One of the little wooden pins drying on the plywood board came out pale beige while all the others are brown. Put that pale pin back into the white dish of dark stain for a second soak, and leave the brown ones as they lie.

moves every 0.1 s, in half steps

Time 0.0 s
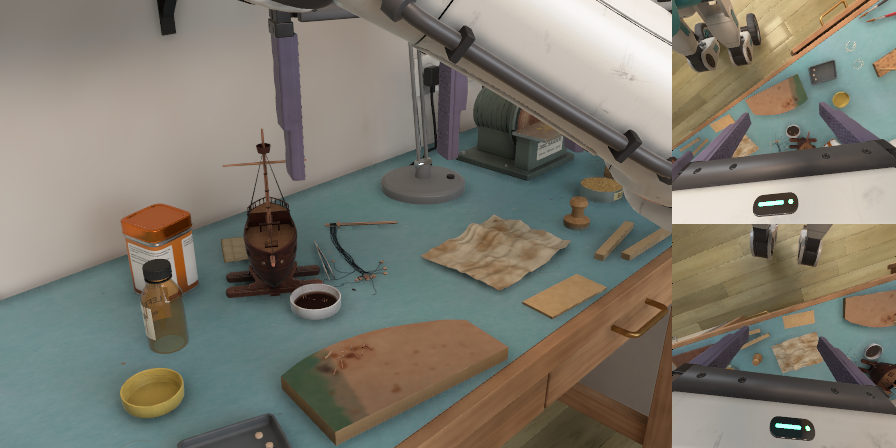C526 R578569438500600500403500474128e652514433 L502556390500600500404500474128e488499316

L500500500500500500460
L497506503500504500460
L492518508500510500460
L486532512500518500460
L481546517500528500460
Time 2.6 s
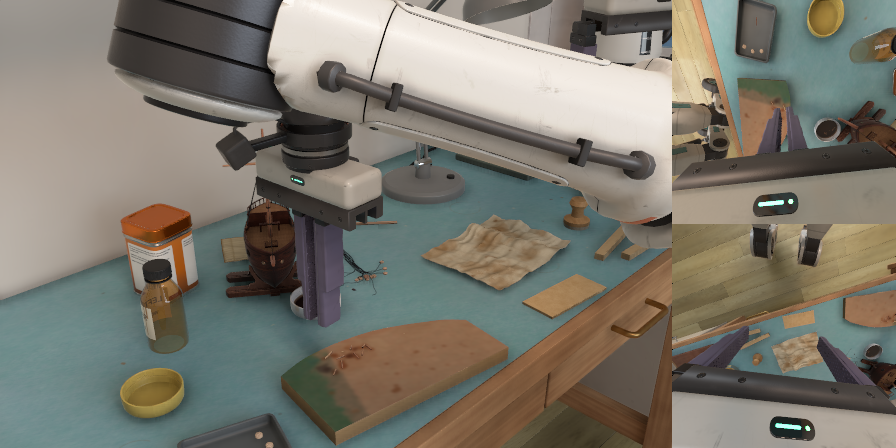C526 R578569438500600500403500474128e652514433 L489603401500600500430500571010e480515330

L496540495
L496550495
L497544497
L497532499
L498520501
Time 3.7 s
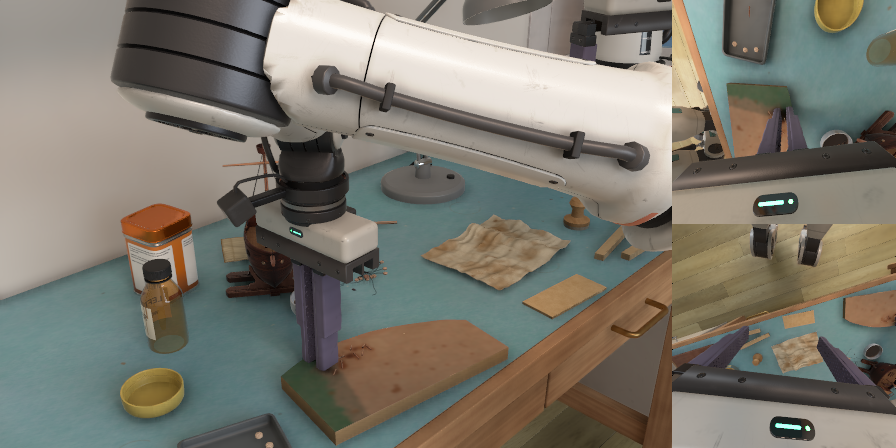C526 R578569438500600500403500474128e652514433 L488615401500600500430500571010e479517333

hold
hold
L500500500500500500497
hold
hold
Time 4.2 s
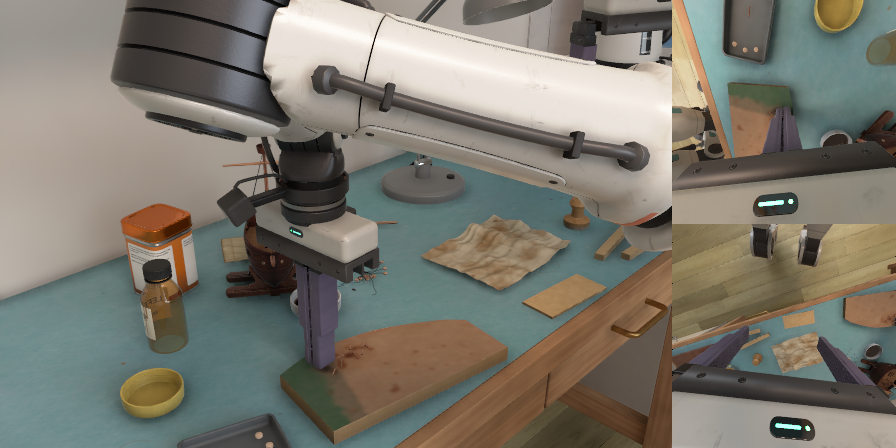C526 R578569438500600500403500474128e652514433 L488615401500600500430500571001e479517333

hold
hold
L500488500500500500507
L501476502
L499462513504510505500
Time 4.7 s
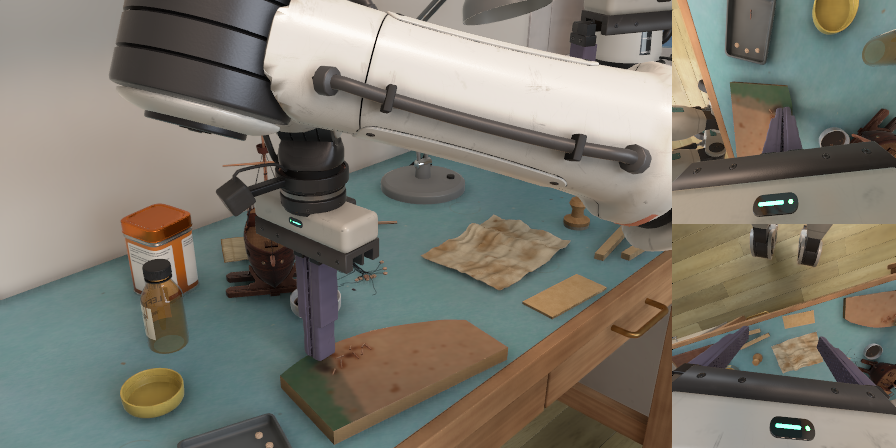C526 R578569438500600500403500474128e652514433 L488613401500600500430500571001e479517332

L499454529509522511500
L499460544512526514500
L496476554512528514500
L496490558512530514500
L497496560513530516500
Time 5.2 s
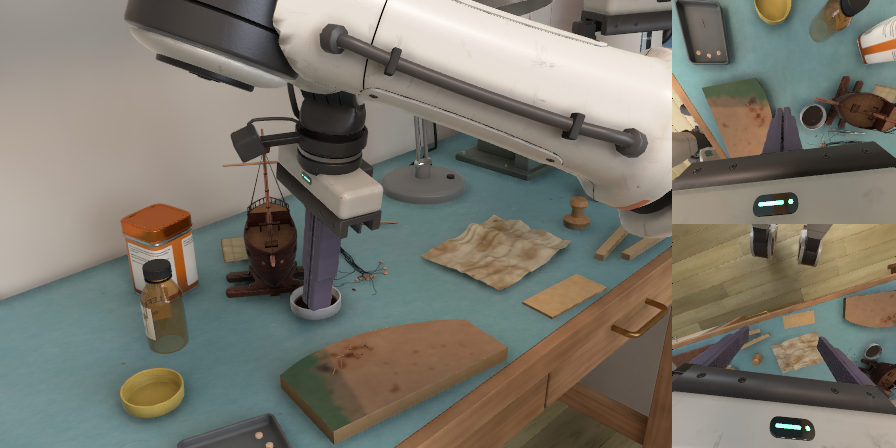C526 R578569438500600500403500474128e652514433 L487604414488598513453482586001e481512336

L498500559513530516500
L498504559512528514500
L497512562512526512500
L497516562511522511500
L498518546507512506500
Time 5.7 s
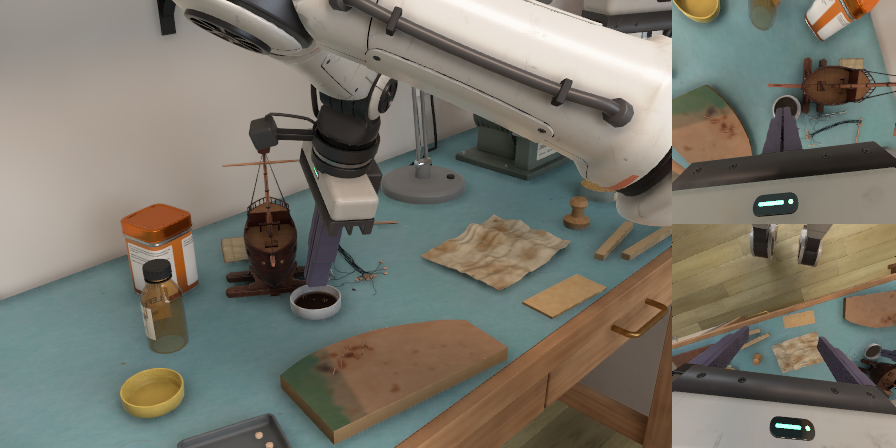C526 R578569438500600500403500474128e652514433 L486607431480594527477469592001e484509346

L498514527503504503500
L498508512
L500502504
hold
hold
L498508501
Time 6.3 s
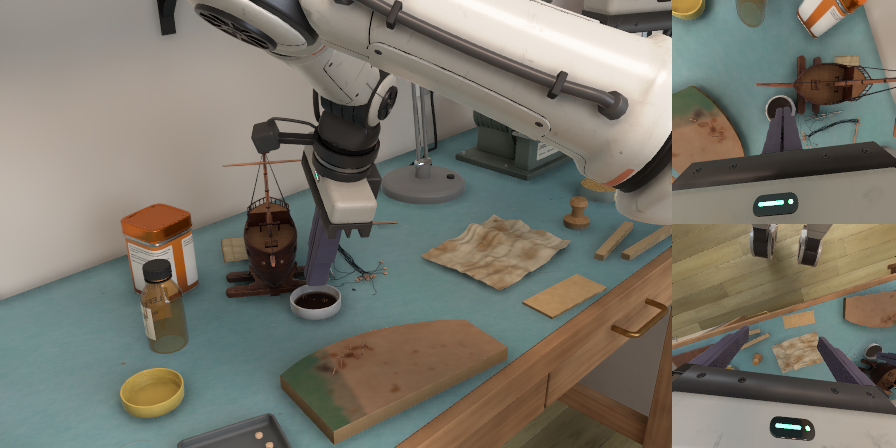C526 R578569438500600500403500474128e652514433 L486609433480594528478468592001e485509350

L498516501
L497524503
L495528504
L497526503
L499518503
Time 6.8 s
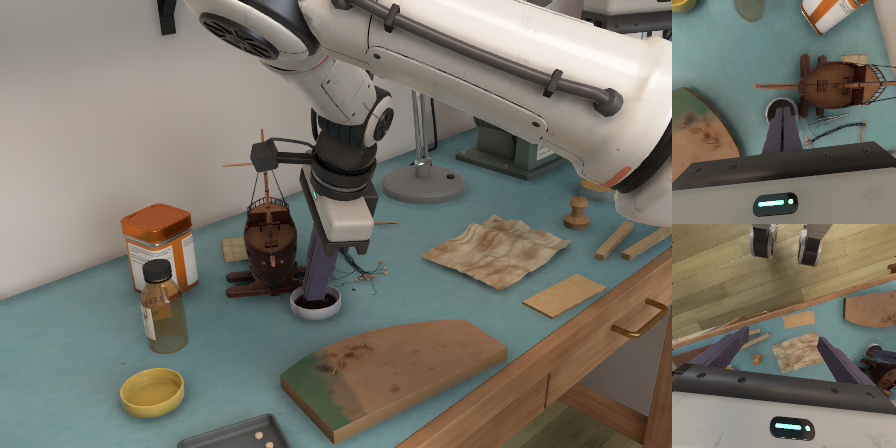C526 R578569438500600500403500474128e652514433 L485615434480594527478468592001e485512353

L499508503
hold
hold
hold
L500500500500500500510
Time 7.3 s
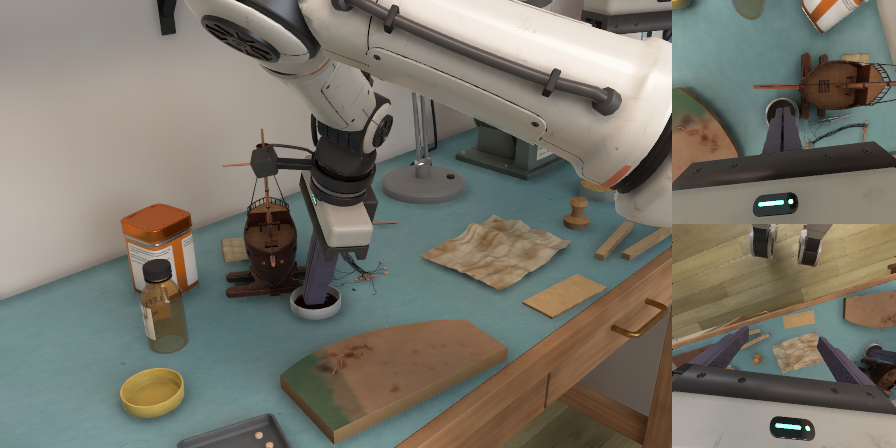C526 R578569438500600500403500474128e652514433 L485616434480594528478468592001e485512354

L500500500500500500508
hold
hold
hold
hold
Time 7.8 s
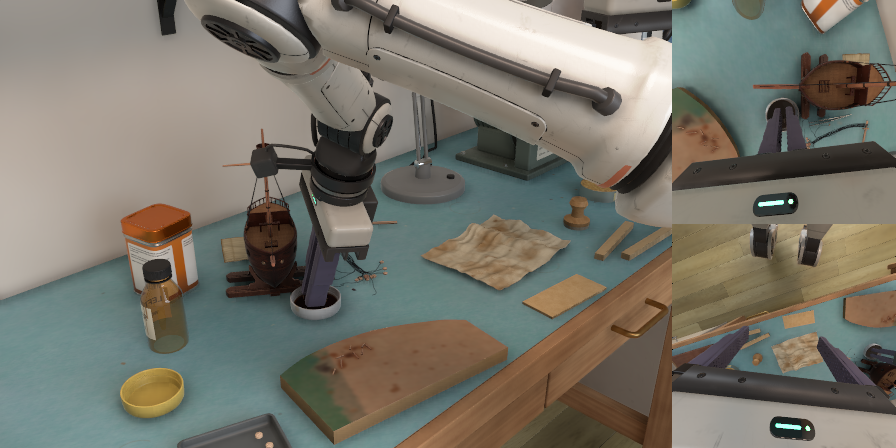C526 R578569438500600500403500474128e652514433 L485616434480594528478468592009e485512354

hold
hold
hold
L503486497
L506470493
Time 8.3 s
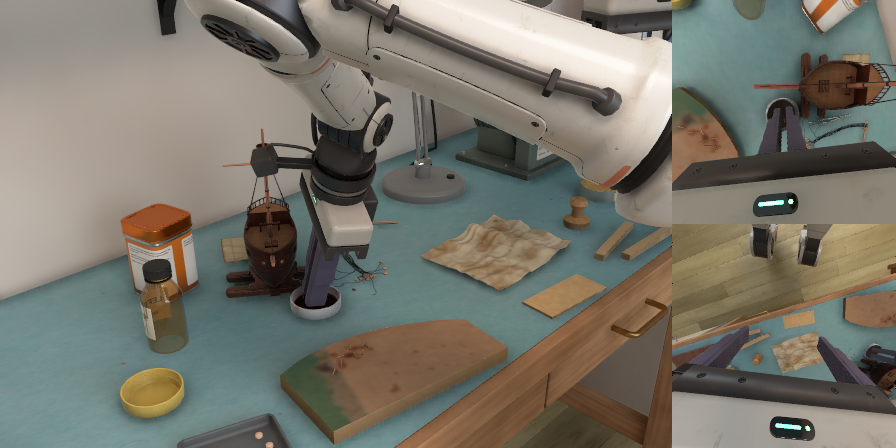C526 R578569438500600500403500474128e652514433 L485615434480594528478468592009e485511353

L512446486
L517426478
L525420470
L529426466
L523446473
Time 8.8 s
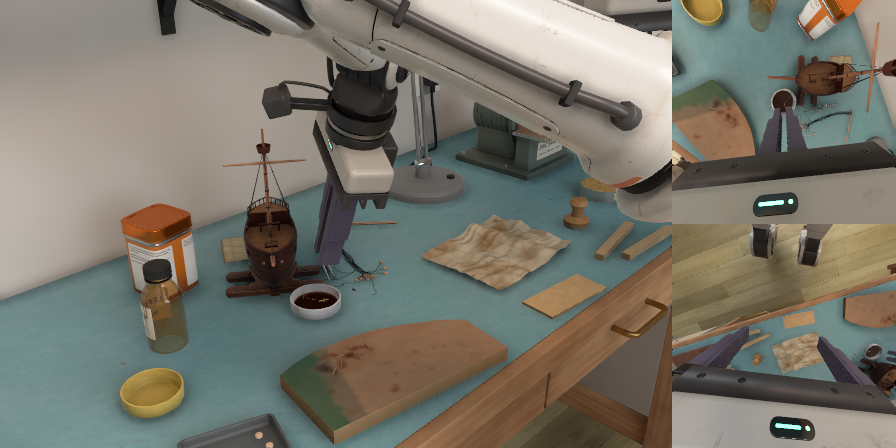C526 R578569438500600500403500474128e652514433 L491596428480594528478468592009e484506341

L516466482
L507486491
hold
hold
hold
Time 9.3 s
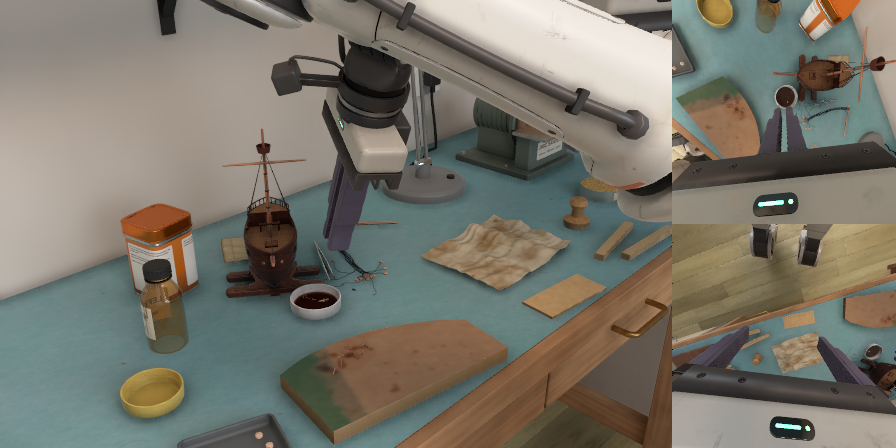C526 R578569438500600500403500474128e652514433 L493592425480594528478468592009e484505339

hold
hold
hold
hold
hold
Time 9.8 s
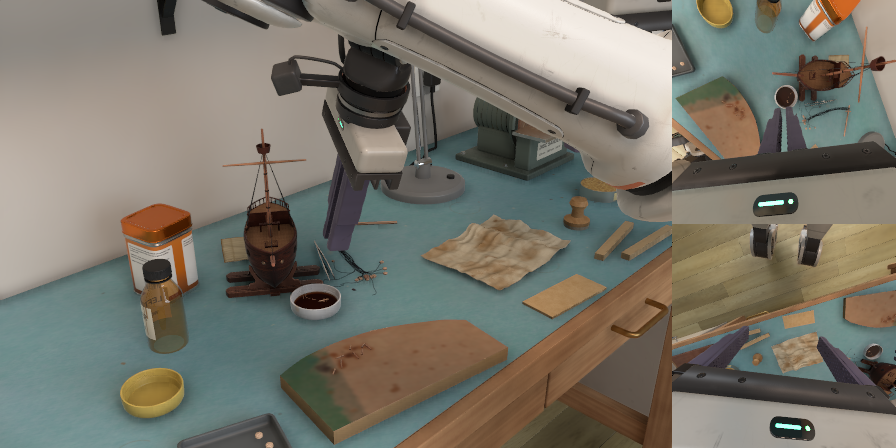C526 R578569438500600500403500474128e652514433 L493592425480594528478468592009e485504339

hold
hold
hold
hold
hold
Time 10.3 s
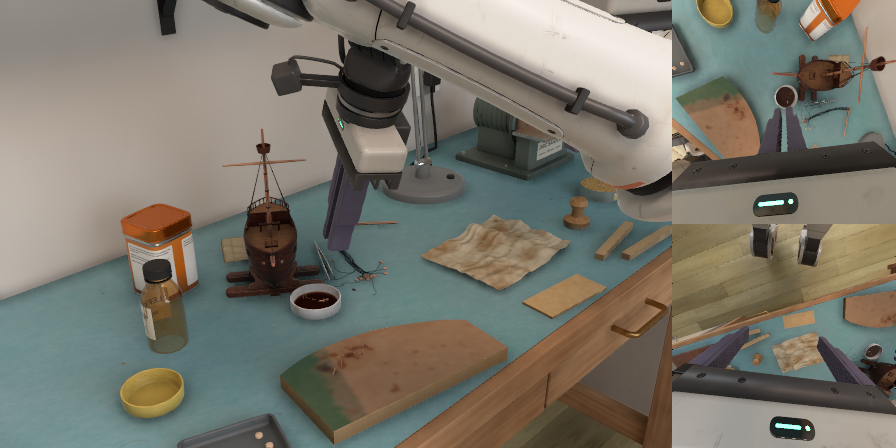C526 R578569438500600500403500474128e652514433 L493592425480594528478468592009e485504339

hold
hold
hold
hold
hold
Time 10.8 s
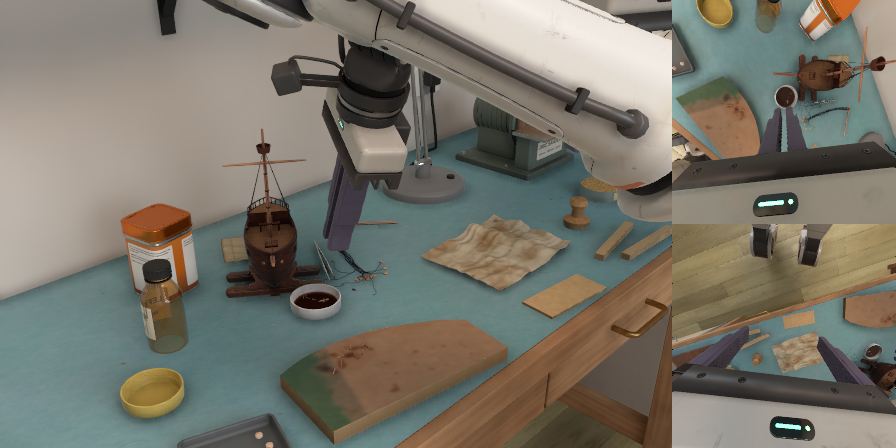C526 R578569438500600500403500474128e652514433 L493592425480594528478468592009e485504339

hold
hold
hold
hold
hold
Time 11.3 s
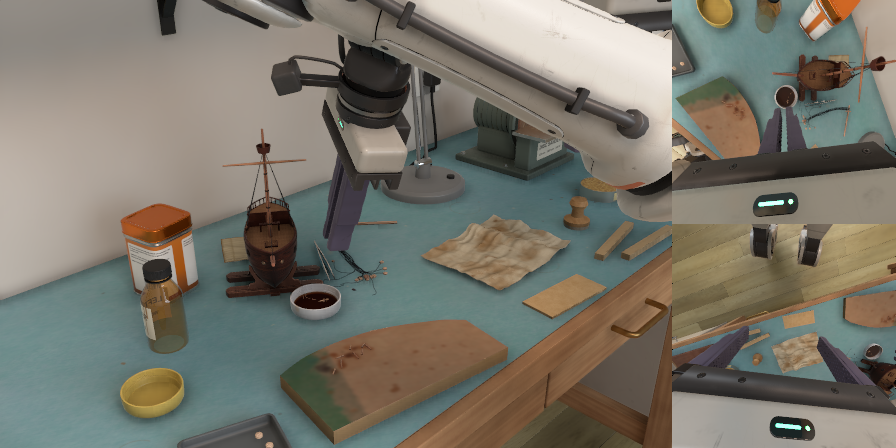C526 R578569438500600500403500474128e652514433 L493592425480594528478468592009e485504339

done
